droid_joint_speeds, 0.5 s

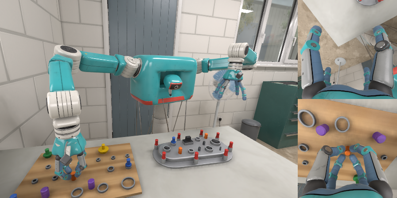R joints 55 93 -75 83 -78 68 -38, 401 -602 919, 0 0 -100, -78 -63 1, 18, tips 0 -15 123, 16 0 124, 0 16 123, -16 0 124. L joints 89 46 -63 106 -80 99 -11, 412 122 1092, 0 0 -100, 0 -100 0, 126, tips 0 73 123, 73 0 123, 0 -73 123, -73 0 123. Torso joints 478. Base. Camera 812 -593 1253, -83 49 -27, 50 86 4

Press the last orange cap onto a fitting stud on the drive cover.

[-0.01, -0.01, 0.00, -0.01, 0.00, -0.01, 0.00, 1.00, 0.000, 0.018, -0.007, -0.026, 0.000, -0.010, 0.000, -0.021, -0.009, 0.022, 0.000, -0.010, 0.00, 0.00, 0.00, 0.00, 0.00, 0.00, 0.00, 0.00, 0.000, 0.000, 0.000, 0.000, 0.000, 0.000, 0.000, 0.000, 0.000, 0.000, 0.000, 0.000, 0.000, 0.000, 0.000, 0.000]
